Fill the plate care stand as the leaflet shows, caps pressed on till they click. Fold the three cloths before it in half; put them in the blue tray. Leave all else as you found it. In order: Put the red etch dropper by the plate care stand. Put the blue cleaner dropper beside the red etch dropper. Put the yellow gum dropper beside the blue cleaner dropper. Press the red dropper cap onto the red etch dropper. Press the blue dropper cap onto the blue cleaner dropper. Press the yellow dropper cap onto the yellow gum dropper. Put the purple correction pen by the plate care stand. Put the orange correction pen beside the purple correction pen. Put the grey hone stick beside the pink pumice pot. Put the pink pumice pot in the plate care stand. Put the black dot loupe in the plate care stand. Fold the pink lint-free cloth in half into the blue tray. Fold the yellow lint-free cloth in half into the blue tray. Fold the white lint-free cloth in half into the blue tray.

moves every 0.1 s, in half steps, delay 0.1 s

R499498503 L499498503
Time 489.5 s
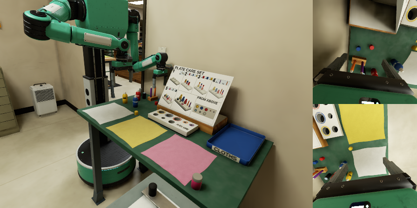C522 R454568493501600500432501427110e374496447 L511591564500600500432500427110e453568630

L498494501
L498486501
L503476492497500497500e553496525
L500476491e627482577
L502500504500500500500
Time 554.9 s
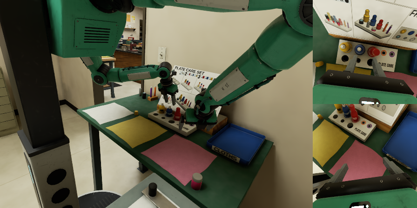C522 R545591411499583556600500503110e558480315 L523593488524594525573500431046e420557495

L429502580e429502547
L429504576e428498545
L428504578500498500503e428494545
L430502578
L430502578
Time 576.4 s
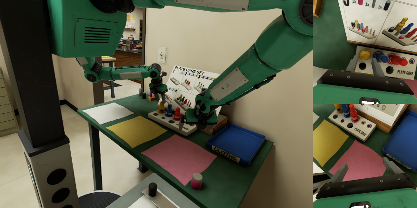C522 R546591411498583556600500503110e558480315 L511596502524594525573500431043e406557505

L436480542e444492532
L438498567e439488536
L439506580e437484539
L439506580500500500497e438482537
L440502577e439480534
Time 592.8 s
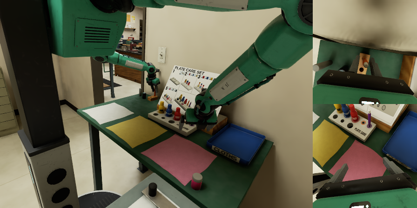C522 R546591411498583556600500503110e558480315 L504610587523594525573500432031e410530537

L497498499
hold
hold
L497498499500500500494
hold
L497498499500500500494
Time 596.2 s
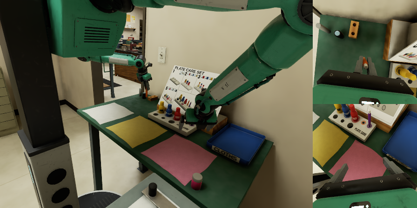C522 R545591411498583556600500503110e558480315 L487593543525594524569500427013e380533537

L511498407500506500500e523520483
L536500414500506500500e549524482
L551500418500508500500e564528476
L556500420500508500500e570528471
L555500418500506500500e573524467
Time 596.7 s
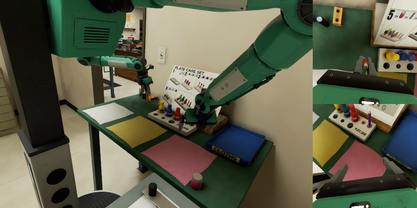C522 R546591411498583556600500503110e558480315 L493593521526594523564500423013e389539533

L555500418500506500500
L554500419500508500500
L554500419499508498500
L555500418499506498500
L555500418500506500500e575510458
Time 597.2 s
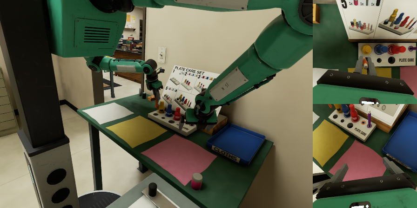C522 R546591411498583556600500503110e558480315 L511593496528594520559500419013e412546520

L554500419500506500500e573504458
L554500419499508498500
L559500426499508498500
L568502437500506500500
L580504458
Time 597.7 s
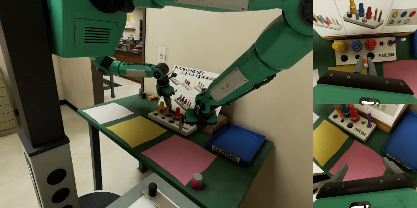C522 R546591411498583556600500503110e558480315 L526594477529594519554500416013e427547509

L589508484
L583514500e570470464
L567518507
L544520511
L523520512
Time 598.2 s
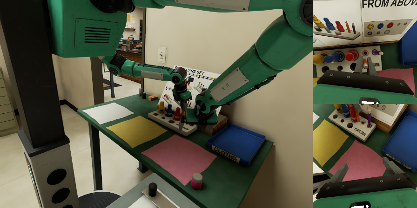C522 R546591411498583556600500503110e558480315 L550598472528594519553501415013e448541496

L506514508499500498500
hold
L496500502
hold
hold
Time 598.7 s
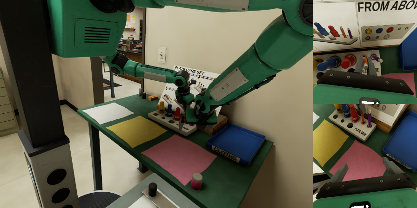C522 R546591411498583556600500503110e558480315 L552601473529594518553500415013e448541496

hold
L498502501
L499506503
L499508503
L498510501
L497512499
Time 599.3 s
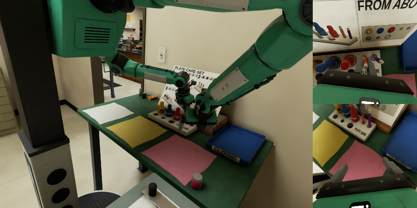C522 R546591411498583556600500503110e558480315 L552603474529594518553500415013e448541495

L497514499
L497518499
L496520500
L496518502
L498514501
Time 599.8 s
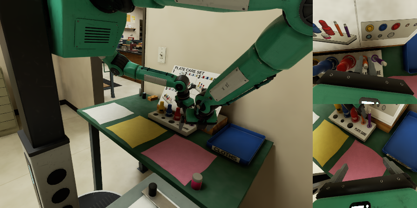C522 R546591411498583556600500503110e558480315 L552608473529594518553500415013e448542493

L497508499
L496506500
hold
hold
L496502502
L496498500500500500512
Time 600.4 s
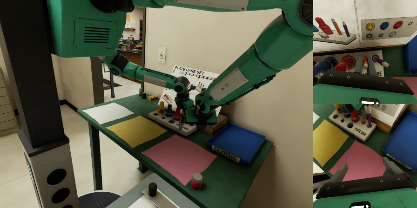C522 R546591411498583556600500503110e558480315 L552609473529594519553500415012e449542493

hold
hold
hold
hold
hold
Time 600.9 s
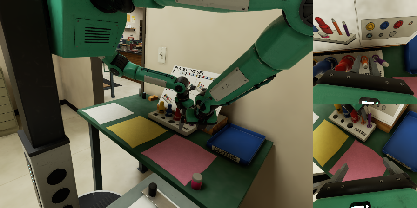C522 R546591411498583556600500503110e558480315 L552609473529594519553501415024e448542493

L498498501
hold
hold
hold
R495500489498504501497 L483480490
R496502477496510502492 L468466482
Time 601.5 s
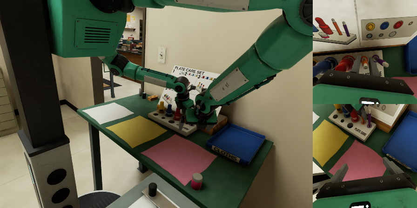C522 R546591411498583556600500503110e558480315 L552609473529594519553501415024e447542493

R495504474496512502500 L459464481e479506521
R494504476496512502500e490502487 L460466483e481504522
R495504478494512501495e488502483 L463466486500500500509
R496504477494510501500e487504486 L463472495
R498502481496508502500e487502486 L463478506
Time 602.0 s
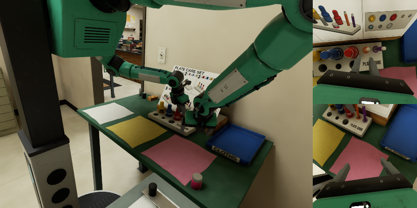C522 R545593404503585552600502492097e555479311 L542599469530594519553500415024e440545499

R497502479496510502500e488502488 L462484513
R496502482496510502500e488504488 L463486515
R494502483496508502495e488504488 L463486515500500500509
R495504480496508500500e487504486 L462486519
R497502479496510500500e487502486 L460488522
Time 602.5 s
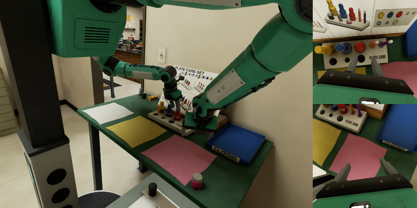C522 R545594399506587548598503483092e551480307 L532595472530594519553500415042e432546506

R495502480496510502500e488502488 L459490525
R495502480496510502500e488502488 L459490527
R496504476496512502494e484502483 L456492535500498500500
R495504469495514502500e481502482 L451494546500494500500
R493504464492516501495e479504483 L445496558500492500500
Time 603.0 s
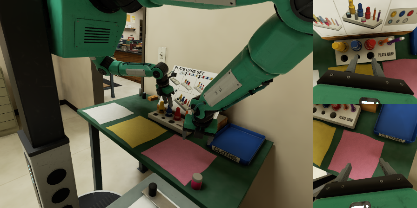C522 R545595393509589544596504473086e547480303 L521593480529594519554500416042e421547514

R493506459492520501500e477500478 L442500570500490500500
R496506456492520501495e475500478 L441504579500488500500
R495508454491522504500e468504473 L440506582500488500500
R495506454491522504495e457510467 L438504582500488500500
R495506454492522501500e432526456 L438504582500488500500
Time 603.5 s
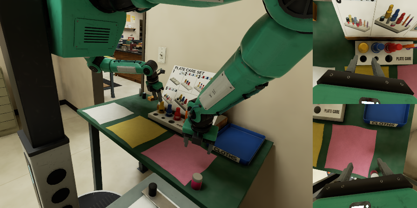C522 R545597383513593536590504457076e541481298 L507594498527594521561500421042e406545523

R494508452490522502495e408540447 L438504582500488500500
R495508454490520502500e404544453 L438506582500488500500
R495506459493518503496e417538467 L440504582500486500500
R495506465493518503500e432530476 L439504584500486500500
R495504469495516502500e450522487 L440504582500488500500
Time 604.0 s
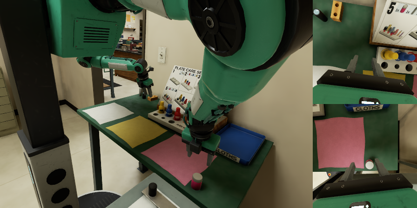C522 R544600370517596524579502438062e516491285 L489595523524594524571500430042e384538533

R496502476496512500500e461516491 L441506583500488500500
R495502478496508500500e469514494 L438506582500488500500
R497500488498506501500e483508497 L438504582500488500500
R496500495498502501497 L439504580500488500500
R497498499500500500497 L442506585500488500500
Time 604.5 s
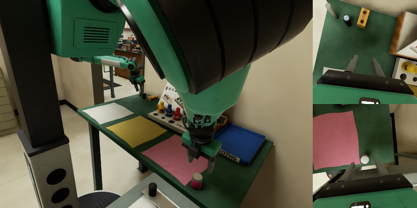C522 R544601364518597519573500431062e509493283 L473597546521594527579500438042e368530537

R498498501500500500500 L446508585500488500500
L462510587500490500500
L478516593
L495520596
L509522593502498499500
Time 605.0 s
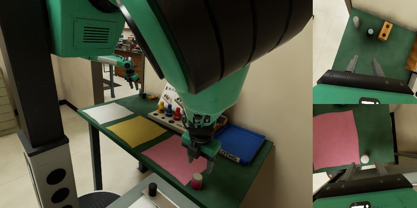C522 R544601365517597519573500432059e509493283 L463601571519594528583500445042e365526539

L513522588
L513518578
L511514563e540496511
L508510547
L503504525
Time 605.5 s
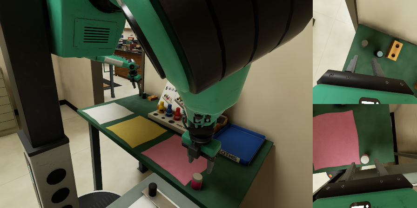C522 R544601365517597519573500432059e509493283 L466607592519594529584500445042e375526542

hold
L497498499500500500500
hold
hold
hold
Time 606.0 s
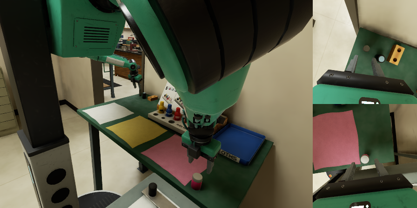C522 R544601365517597519573500432059e509493283 L467607594519594529584500445042e375526542

hold
hold
R501498497
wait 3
R498512501 L502506505
R499526503 L508514512
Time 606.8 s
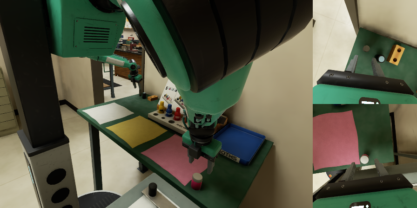C522 R544601364517597519573500432059e509494283 L467607594519594529584500445042e376526542

R501536502 L512520517
R501542502500500500497 L513524520
R501544502 L513522520
R499538503 L512518517
R498530501 L507516515
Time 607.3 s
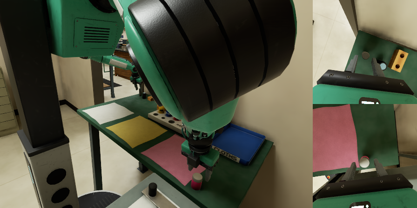C522 R544611365517597519573500432056e510501286 L470613599519594528584500445042e383528541

R498522501 L505512511
R497510499 L501506506
hold
R497498499
hold
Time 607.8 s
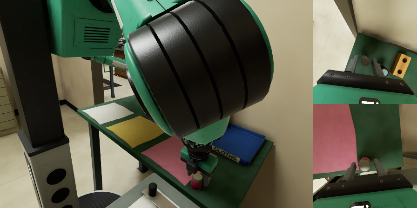C522 R544616366517597519573500432056e509505287 L472616601519594529584500445042e387529540

hold
R499498498499500498495 L500498500500500500495
hold
R497500499500500500495 L499498498500500500495
Re496506500
R498498501502500499495 L497498499500500500495
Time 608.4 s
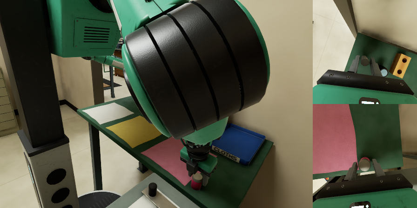C522 R544616366518597519573500432047e509506287 L472616601519594529584500445033e388529540

hold
R497498499500500500495 L497496499500500500495
hold
R499498498500500500495 L497498499500500500495
hold
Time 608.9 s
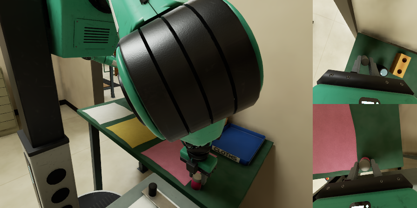C522 R544616366518597519573500432035e508506287 L472616601518594528584500445021e387530541

hold
hold
R499478503500500500495 L497480497502500499495
R499454507 L495458494
R495438513 L491440484
R494436525 L484438470
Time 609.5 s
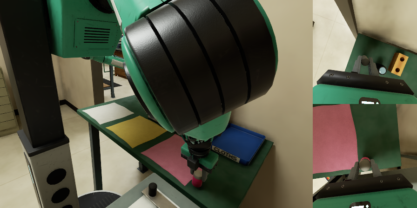C522 R545611366518597519573500432035e509503286 L471612601519594529584500445021e385528541

R490452555500498500500 L475454445
R487472583500496500500e519552529 L467472421e438488499
R484486597500496500500e516580541 L467484407
R482492598500496500500e514588551 L474488407498502501500
R482494602500496500500e511594559 L489492402498506501500
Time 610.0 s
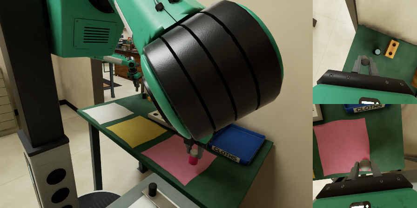C522 R542601383517597519574500433035e513509290 L465601585519594530584500445021e369525542

R482496602500496500500e508594567 L509496402500512500500
R481498600503496501500e504592573 L521500401500516500500
R482498598503496501500e502588578 L527500404498516501500
R483496600500496500500e507580584 L527502404498516501500
R481494600500494500500e530562592 L531500403500516500500
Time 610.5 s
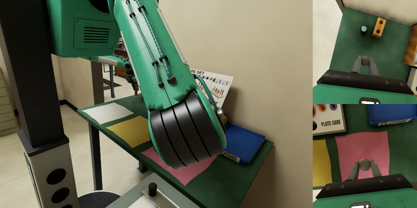C522 R537600411517597520577500436035e515534309 L468600558521594527577501437021e365527539

R481496600e535552592 L529502404500516500500
R484496597500496500500e540542594 L529502404500516500500
R482494598500496500500e548530597 L529500404500516500500
R482494598501496502500e540526598 L529500404499516498500
R483496600501496502500e534522601 L528500402499516498500
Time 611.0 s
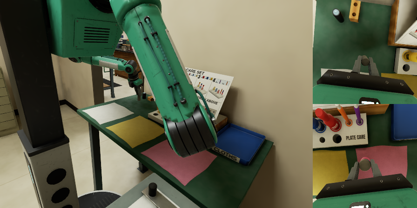C522 R532599442516597520580499439035e526549340 L477601530526594523566500425021e373536533

R483496600502496499500e535514603 L527500404500516500500
R486500592502496499500e539504597 L526500412500514500500
R488508582e528504586 L523500420500512500500
R495516562501498502500e519500566 L517498435500510500500
R497520543e519494546 L513498450500508500500
